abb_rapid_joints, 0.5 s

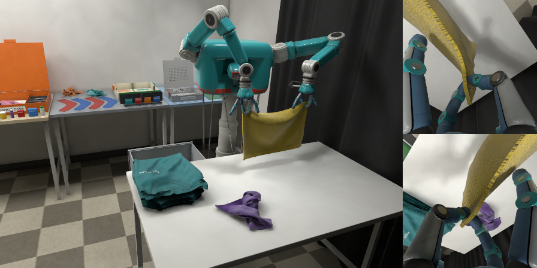R joints 134 12 -132 106 131 -26 67, 384 -18 1137, 14 3 -99, 97 21 15, 1, tips 0 -8 120, 75 0 122, 0 6 119, -83 0 119. L joints 85 93 -98 138 86 -67 74, 304 348 1141, 3 1 -100, -98 -22 -3, 0, tips 0 6 119, 76 0 122, 0 -6 120, -83 0 119. Torso joints 656. Base. Camera 1773 -473 1615, -91 15 -39, 15 99 3
T_ROB_R: MoveAbsJ [134.5,12.4,-132.0,106.1,131.3,-25.8,66.5], vmax, fine, tool0;
T_ROB_R: g_MoveTo 1.0;
T_ROB_R: Set_thumb [0.0,-8.2,120.0];
T_ROB_R: Set_index [75.3,0.0,121.7];
T_ROB_R: Set_middle [0.0,6.2,119.4];
T_ROB_R: Set_ring [-82.8,0.0,118.9];
T_ROB_L: MoveAbsJ [85.1,93.3,-98.0,138.3,86.2,-66.8,74.0], vmax, fine, tool0;
T_ROB_L: g_MoveTo 0.0;
T_ROB_L: Set_thumb [0.0,6.2,119.5];
T_ROB_L: Set_index [75.7,0.0,122.1];
T_ROB_L: Set_middle [0.0,-5.9,119.8];
T_ROB_L: Set_ring [-83.1,0.0,118.7];
Set_torso [656.2];
Set_base [0.0,0.0,0.0];

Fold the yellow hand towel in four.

T_ROB_R: MoveAbsJ [134.5,12.4,-132.0,106.1,131.3,-25.9,66.4], vmax, fine, tool0;
T_ROB_R: g_MoveTo 0.0;
T_ROB_R: Set_thumb [0.0,8.4,108.1];
T_ROB_R: Set_middle [0.0,-18.5,99.6];
T_ROB_R: Set_ring [-85.2,0.0,117.0];
T_ROB_L: MoveAbsJ [84.9,93.3,-98.1,138.6,85.6,-66.6,73.9], vmax, fine, tool0;
T_ROB_L: Set_thumb [0.0,-9.3,108.4];
T_ROB_L: Set_index [75.7,0.0,122.2];
T_ROB_L: Set_middle [0.0,19.0,99.8];
T_ROB_L: Set_ring [-84.9,0.0,117.5];
Set_base [-0.1,0.0,0.0];
